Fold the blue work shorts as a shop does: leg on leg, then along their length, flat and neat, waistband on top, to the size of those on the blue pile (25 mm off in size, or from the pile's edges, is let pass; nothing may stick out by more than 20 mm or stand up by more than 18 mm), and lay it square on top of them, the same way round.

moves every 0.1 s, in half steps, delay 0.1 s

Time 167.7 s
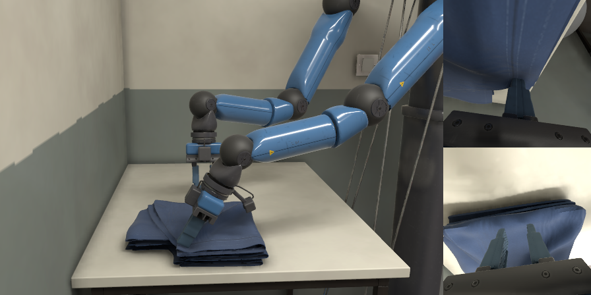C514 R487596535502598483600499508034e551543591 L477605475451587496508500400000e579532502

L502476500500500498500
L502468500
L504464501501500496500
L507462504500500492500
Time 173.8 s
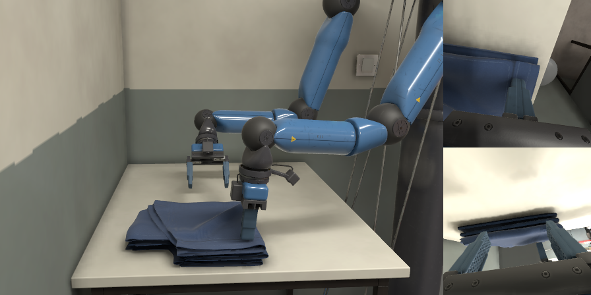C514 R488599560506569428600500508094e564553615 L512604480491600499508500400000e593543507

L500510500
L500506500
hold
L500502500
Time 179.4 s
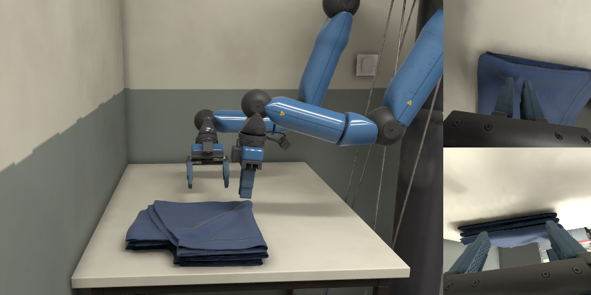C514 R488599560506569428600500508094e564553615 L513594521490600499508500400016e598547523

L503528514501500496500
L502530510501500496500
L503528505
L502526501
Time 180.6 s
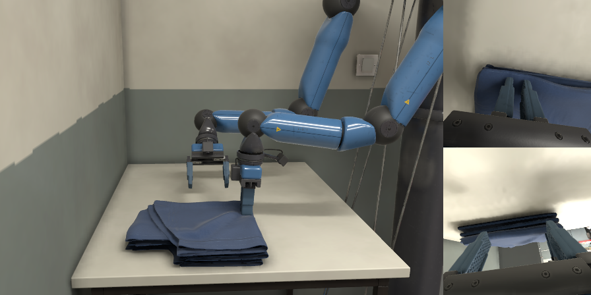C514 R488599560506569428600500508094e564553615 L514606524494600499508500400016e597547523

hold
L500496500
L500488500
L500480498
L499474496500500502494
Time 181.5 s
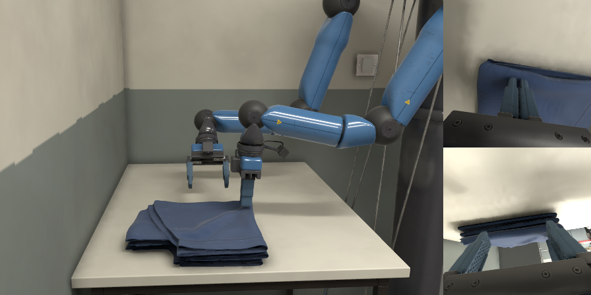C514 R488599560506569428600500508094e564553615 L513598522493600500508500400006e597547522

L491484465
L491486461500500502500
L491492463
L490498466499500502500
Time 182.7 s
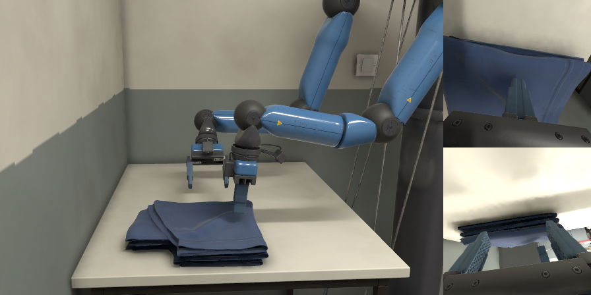C514 R488599560506569428600500508094e564553615 L508597503490599499508500400000e593544516

hold
L500502500
L500506500
L500510500
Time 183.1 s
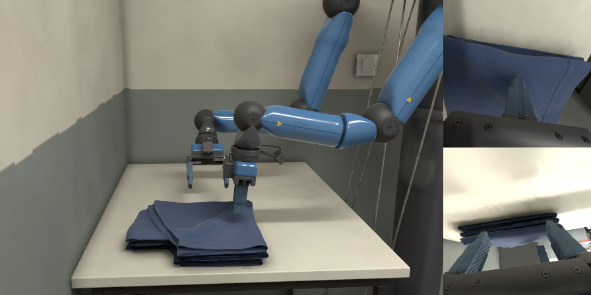C514 R488599560506569428600500508094e564553615 L508598503490599499508500400000e593544516

L500512500
L500514498501500498500
L500516498
L500516500
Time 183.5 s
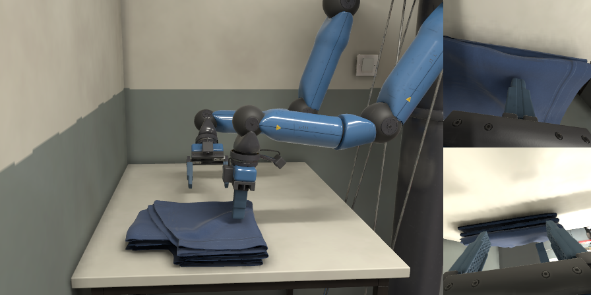C514 R488599560506569428600500508094e564553615 L508601503491600499508500400000e592544515

L500516500
L500514500
L500512498
L500510498
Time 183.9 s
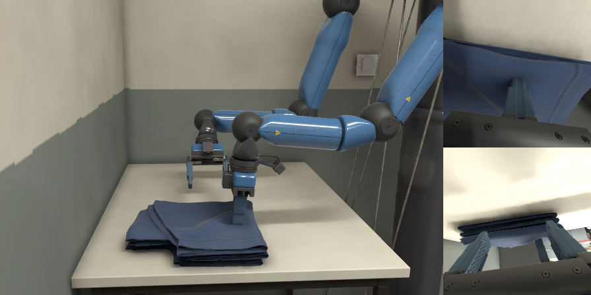C514 R488599560506569428600500508094e564553615 L508604502491600499508500400000e592544515

L500508500
L500504500500500498500
hold
hold
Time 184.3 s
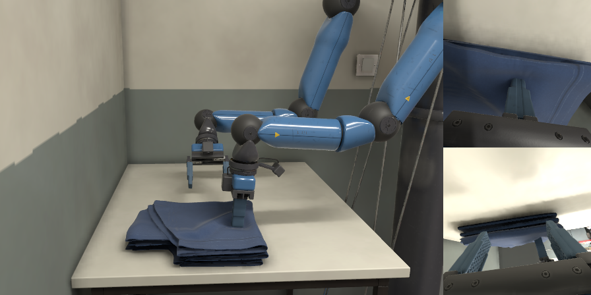C514 R488599560506569428600500508094e564553615 L507605502492600499508500400000e591544515

hold
L502502500
hold
L504500499
L508500498
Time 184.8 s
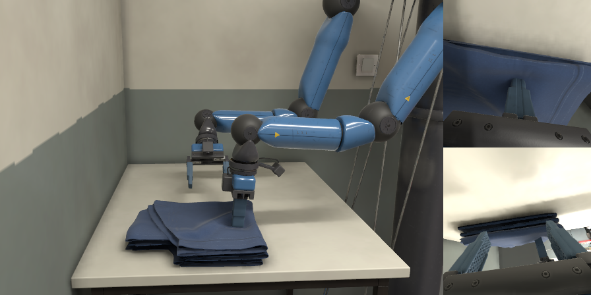C514 R488599560506569428600500508094e564553615 L508605502492600499508500400000e592544515

L508502498
L508502498
L508502498
L508500498
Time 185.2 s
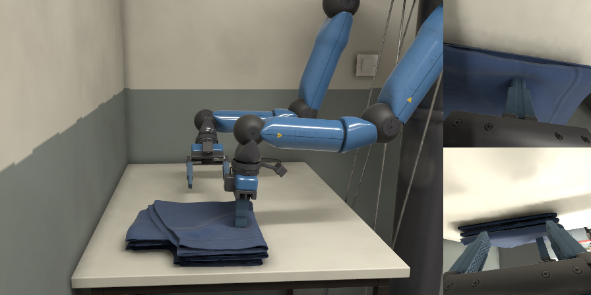C514 R488599560506569428600500508094e564553615 L509606502492600499508500400000e593545515

L506500499
hold
hold
L502498501
L502496501
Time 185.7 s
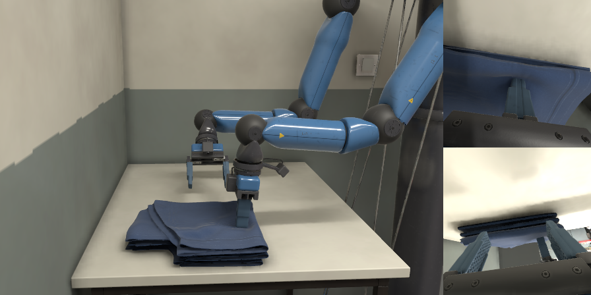C514 R488599560506569428600500508094e564553615 L510605502492600499508500400000e594545515

L502492500
L502488500500500500510
L500486500500500500509
L500486500500500500515
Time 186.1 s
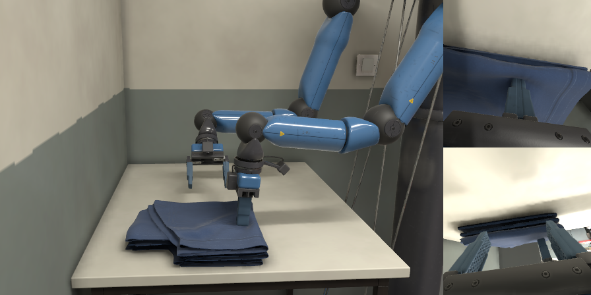C514 R488599560506569428600500508094e564553615 L511603502492600499508500400000e594545515

L502484501
L506482501500500500512
L511482502
L515484503500500498508
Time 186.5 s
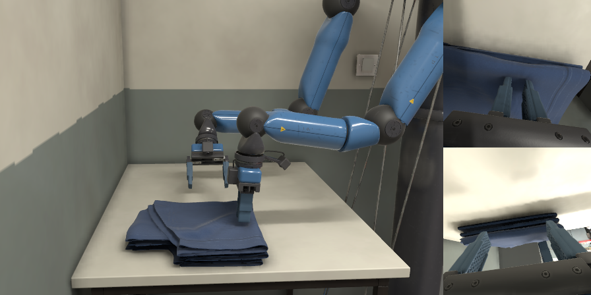C514 R488599560506569428600500508094e564553615 L511600502492600499508500400022e595546515

L515488503
L515492503501500498500
L517500502501500496500
L517506502
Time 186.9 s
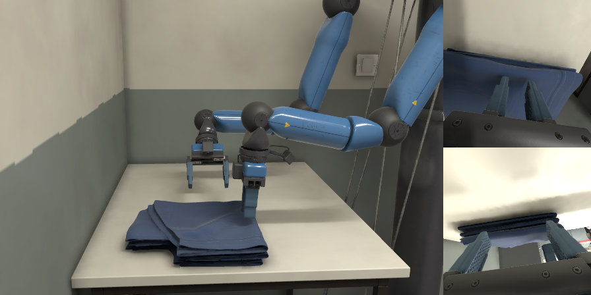C514 R488599560506569428600500508094e564553615 L514598502493600499508500400030e597547516

L513510503
L507512502
L502514501
L502516500
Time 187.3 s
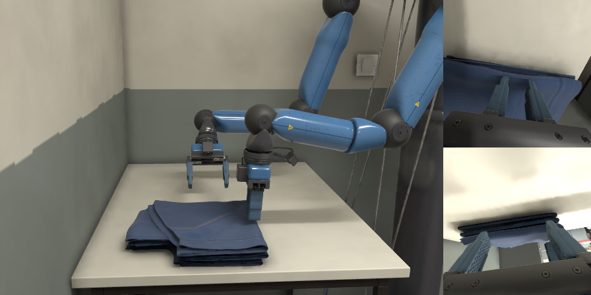C514 R488599560506569428600500508094e564553615 L517600503494600499508500400030e599548516

L502516500
L500516500
L500514502
L500512502
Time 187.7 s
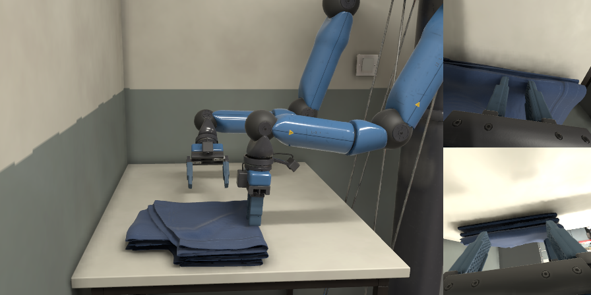C514 R488599560506569428600500508094e564553615 L517604503494600499508500400030e599548516

L500510502
L500508500
hold
hold
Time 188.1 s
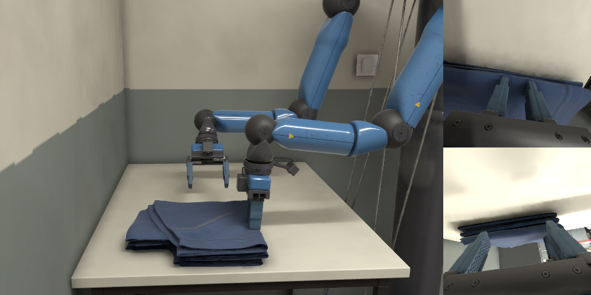C514 R488599560506569428600500508094e564553615 L517606503494600499508500400030e599548516

hold
L502494500
L500488500
L500480500
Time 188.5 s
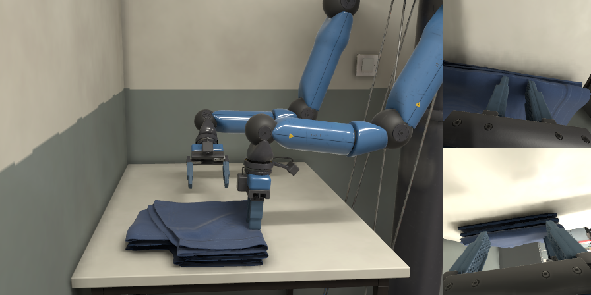C514 R488599560506569428600500508094e564553615 L517605503494600499508500400030e599548516

L498470500500500502500
L498466500501500504500
L499466502499500504492
L497466503499500504500
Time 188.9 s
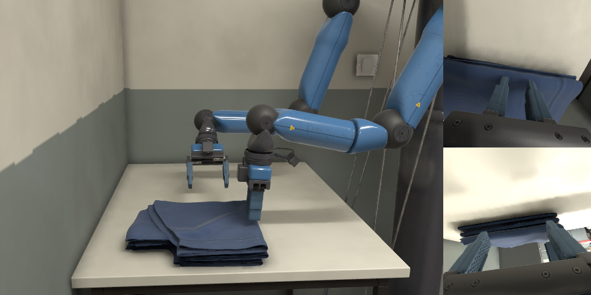C514 R488599560506569428600500508094e564553615 L517599503492600500508500400030e600548516

L493464506499500506485
L491464506499500506500
L492466508499500504479
L490468511499500504500
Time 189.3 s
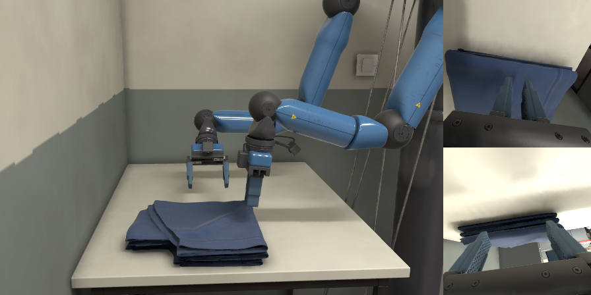C514 R488599560506569428600500508094e564553615 L515590505488599499508500400008e600548517

L490470511499500504492
L494478508501500504500
L495486505501500504500
L499494502
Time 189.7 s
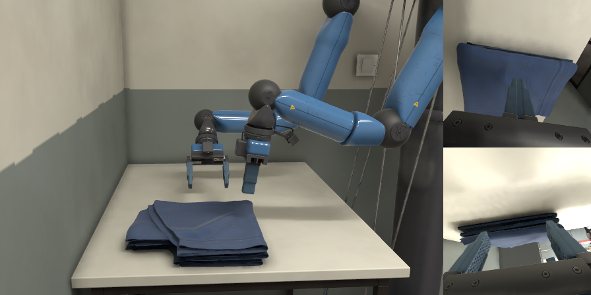C514 R488599560506569428600500508094e564553615 L513585507485599499508500400000e599548517

hold
hold
L494498499
L487498499499500502500
L481500496499500506500
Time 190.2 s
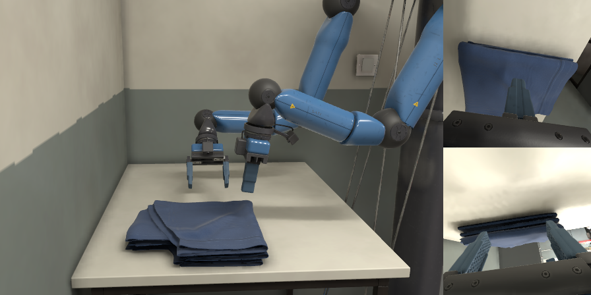C514 R488599560506569428600500508094e564553615 L512585506484599499508500400000e598547517

L474500496500500508500
L466498496500500508500
L462500495498500509500
L457502494499500513500
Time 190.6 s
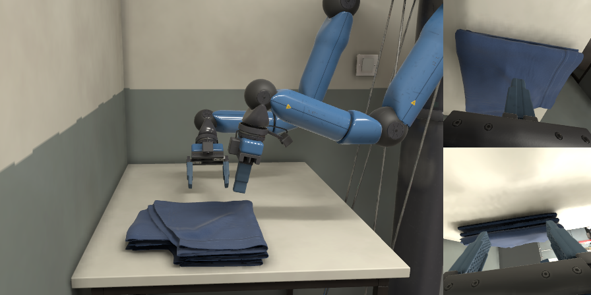C514 R488599560506569428600500508094e564553615 L507585506479598498508500400000e596546517

L453502495499500515500
L453502493499500513500
L453502493499500513500
L453502495499500515500
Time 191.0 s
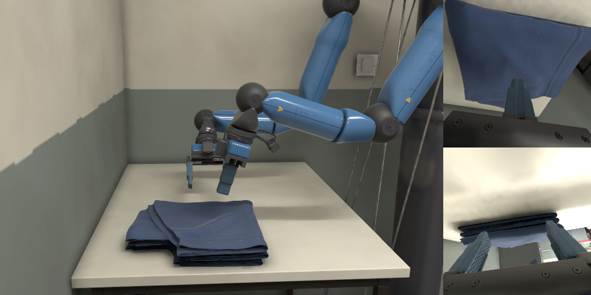C514 R488599560506569428600500508094e564553615 L496586504469595498508500400000e591543516

L455504494499500515500
L453506493499500513500
L453510493499500513500
L453514495499500513500
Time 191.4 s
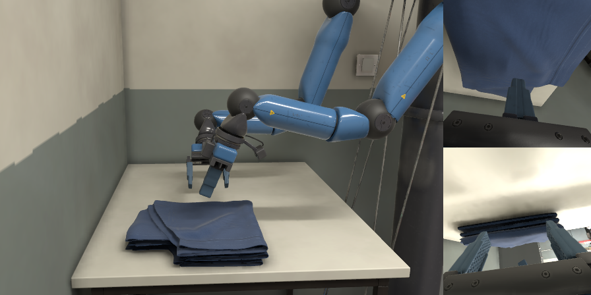C514 R488599560506569428600500508094e564553615 L485587503460592497508500400000e587541515

L453518495498500511500
L455520494498500511500
L460524495499500513500
L466526496499500513500
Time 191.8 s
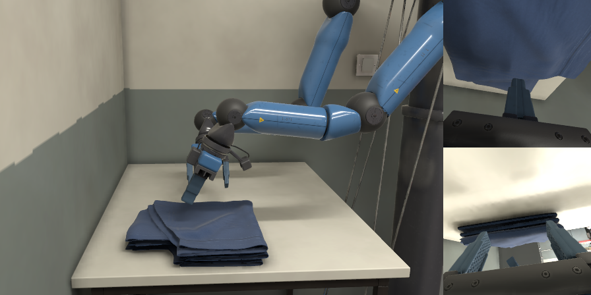C514 R488599560506569428600500508094e564553615 L476591502454589496508500400000e582537515

L472528496498500511500
L481530498500500508500
L487530499499500506500
L489526498
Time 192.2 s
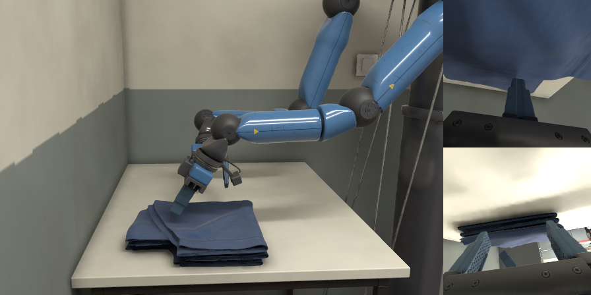C514 R488599560506569428600500508094e564553615 L470597501447585496508500400000e579534514

L494524499500500502500
L496520501500500502500
L498514500499500502500
hold
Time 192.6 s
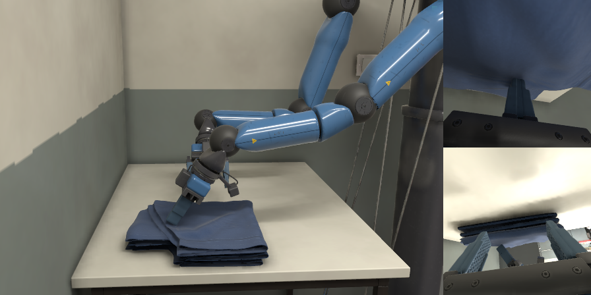C514 R488599560506569428600500508094e564553615 L468603501445583496508500400000e576532514

hold
hold
L500502500
hold
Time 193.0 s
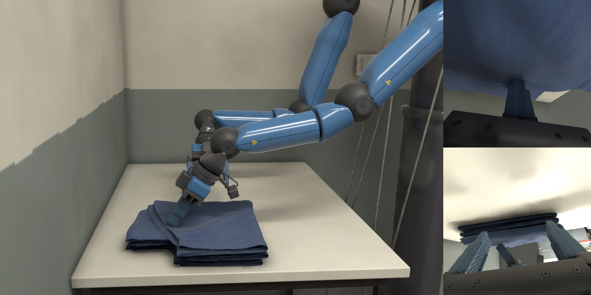C514 R488599560506569428600500508094e564553615 L468604501444583495508500400000e576532514

hold
hold
L499502502
L497502503
L495500503
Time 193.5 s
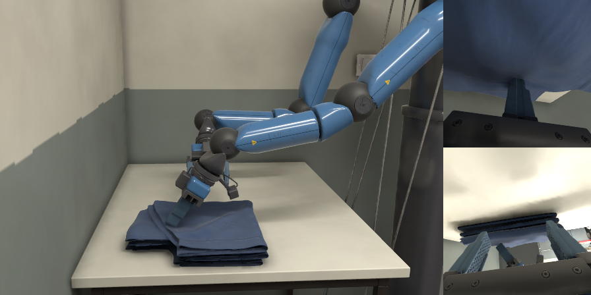C514 R488599560506569428600500508094e564553615 L468604501445583495508500400000e576532514

L495500503
L495500503
L495500503
hold
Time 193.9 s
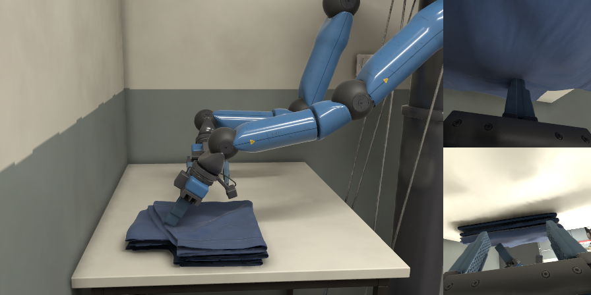C514 R488599560506569428600500508094e564553615 L467604502445583495508500400000e575530514

hold
hold
L500496500
L500488500
L500482500
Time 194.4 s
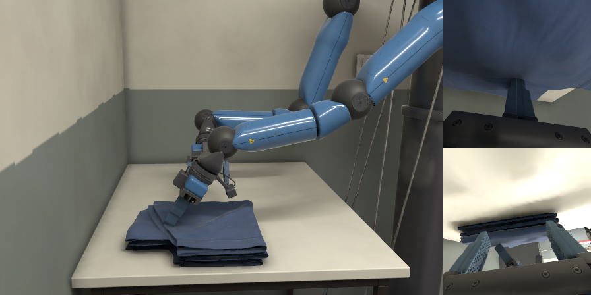C514 R488599560506569428600500508094e564553615 L466603502445583495508500400000e575531514

L502476501501500498500
L506468501501500496500
L510464500501500496512
L515462501501500494500
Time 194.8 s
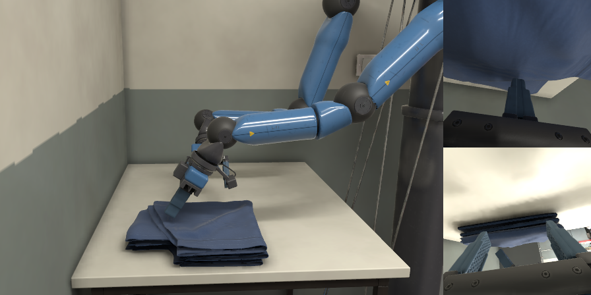C514 R488599560506569428600500508094e564553615 L467597502446584496508500400000e576532515

L518460500500500492524
L522462499500500490500
L526464498502500489535
L528464497502500489500
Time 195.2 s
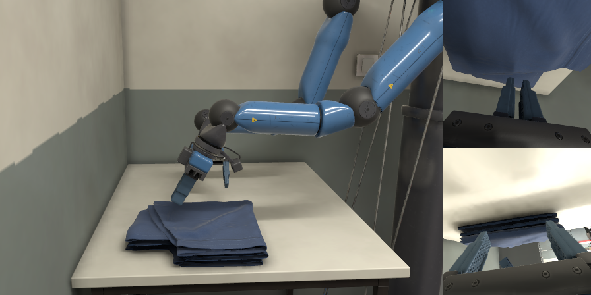C514 R488599560506569428600500508094e564553615 L473588502453588496508500400027e579535515

L531468499502500489520
L533470498500500490500
L533472498500500490511
L533474498501500487500
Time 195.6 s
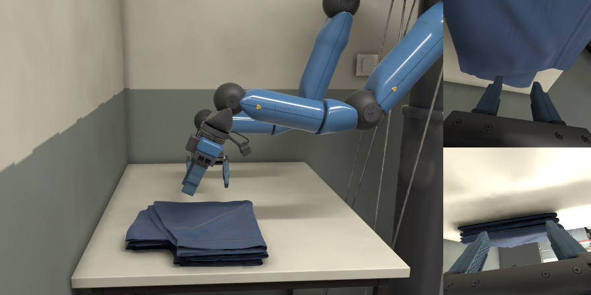C514 R488599560506569428600500508094e564553615 L479582502459591496508500400054e581536515

L537478499501500487512
L539482499501500487500
L537484499501500487512
L533486500502500489500
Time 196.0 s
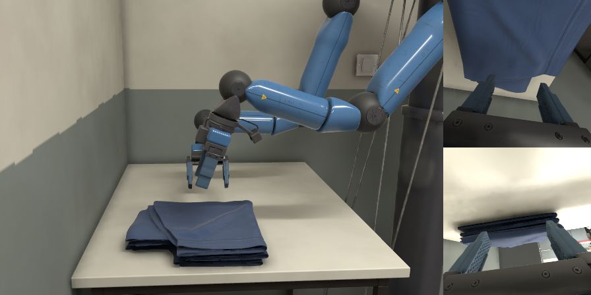C514 R488599560506569428600500508094e564553615 L488577501468595497508500400083e583538514

L529490501502500489511
L523492501500500492500
L515494501
L508498500500500498500
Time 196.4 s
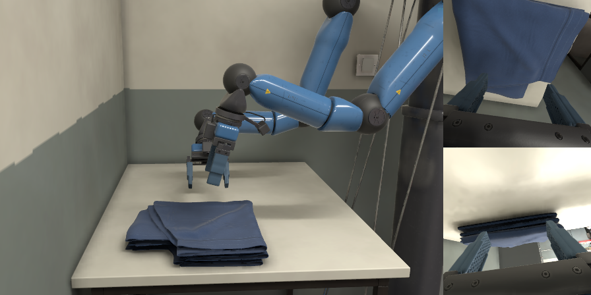C514 R488599560506569428600500508094e564553615 L493575501473596498508500400094e585539514

hold
hold
R501498504502502500500 L506498499
R502494508502502501500 L512498499
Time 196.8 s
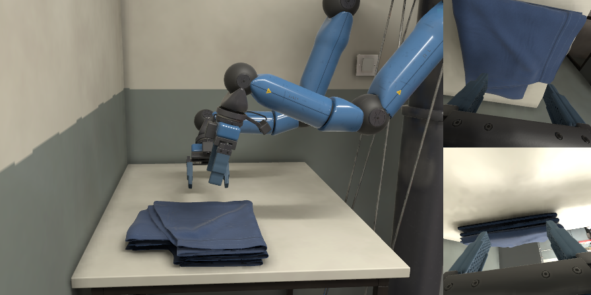C514 R488599560506570429600500508094e564553615 L494575501474597498508500400094e585539514

R505490511503502503500 L518498500500500502500
R508488515505502503500 L524496498
R509484518505502503500 L530494497500500502500
R507482521505504505500 L536494497500500502500
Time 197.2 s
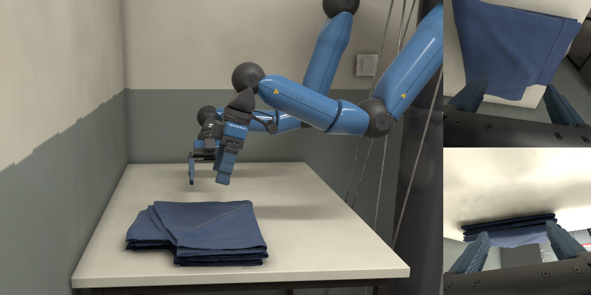C514 R490596563503572431600502506094e567554616 L499574501473596498508500400094e589542514

R508480525508504506500 L541494498499500504500
R511478526508504506500 L545494497
R511478526507506504500 L546494495500500502500
R511478526507504504500 L544494495500500502500
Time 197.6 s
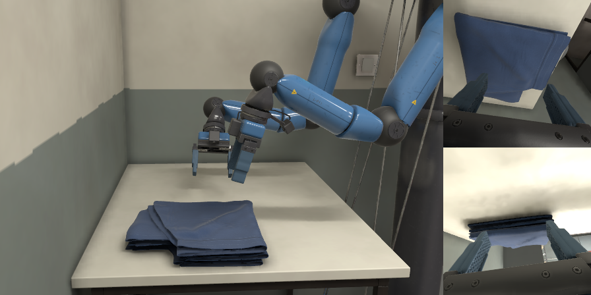C514 R491592568498575434600506503094e571555616 L507573500471596498508500400094e596546515

R511478526508504506500 L545496497501500504500
R512478524506504507500 L545496497
R512478526505504505500 L545494497499500502500
R512478526505504505500 L545494497499500502500
